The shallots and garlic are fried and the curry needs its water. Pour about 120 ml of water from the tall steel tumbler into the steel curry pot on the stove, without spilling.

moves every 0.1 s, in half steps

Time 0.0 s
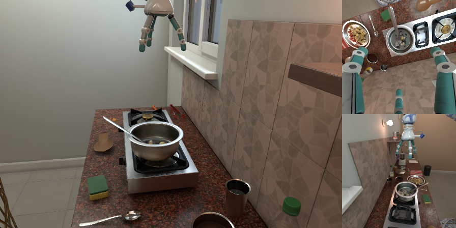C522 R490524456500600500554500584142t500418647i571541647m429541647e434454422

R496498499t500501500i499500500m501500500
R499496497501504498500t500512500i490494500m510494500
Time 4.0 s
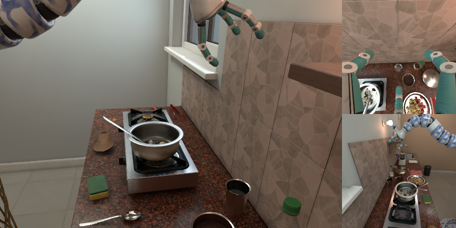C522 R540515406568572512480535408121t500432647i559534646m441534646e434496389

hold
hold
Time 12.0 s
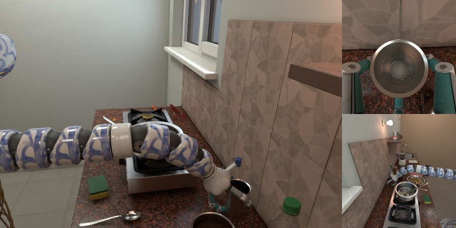C522 R558639411566574512479534408083t500449647i541524646m458525647e445583394

Rt500502500i496497500m506497500
Ri506503501m495503501
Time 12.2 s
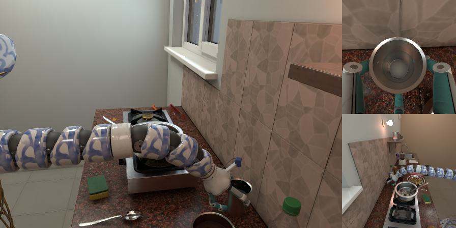C522 R558639411566574512479534408073t500453647i537521646m463522646e445583394

Ri508505501m493504501
Ri506504500m494503500
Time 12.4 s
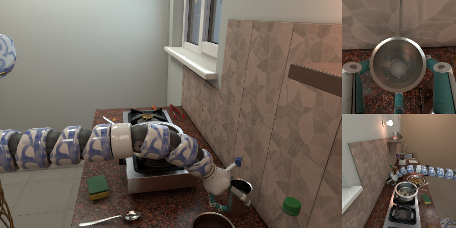C522 R558639411566574512479534408081t500451647i542524647m458524647e445583394

Rt500499500i502501500m498501500
Rt500501500i499499500m501500500
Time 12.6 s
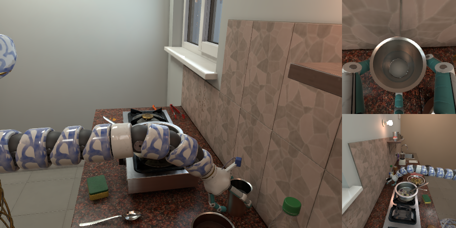C522 R558639411566574512479534408084t500451647i544525647m456525647e445583394

Rt500505499i494496499m506497499
R494496501t500503500i497498500m503498500
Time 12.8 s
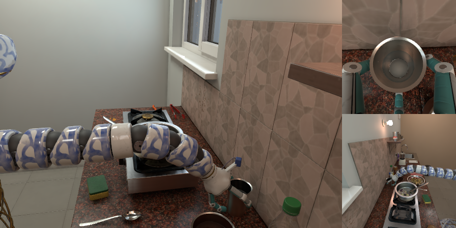C522 R558639411566574512479534408081t500452647i542524647m458524647e445583394

R493494500499500502500t500505499i494497499m506496499
R488494499498500503500t500501500i499500500m501499500
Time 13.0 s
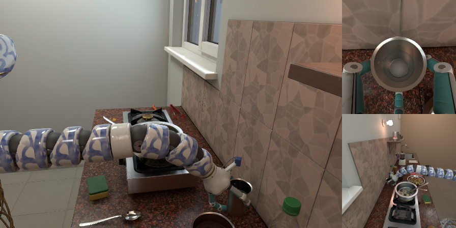C522 R557639411566575512479534408075t500455646i539523647m461523647e445583395

R485494497498500506500t500504499i494497499m505497499
R482492495499500509500t500501500i499499500m501499500
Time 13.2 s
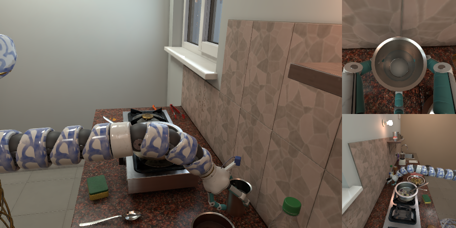C522 R557639411565575512478533408073t500455646i538523646m462522646e445583395

R480490494499500509500t500505500i494496499m506497499
R479490495498500511500t500508499i490493498m510494498
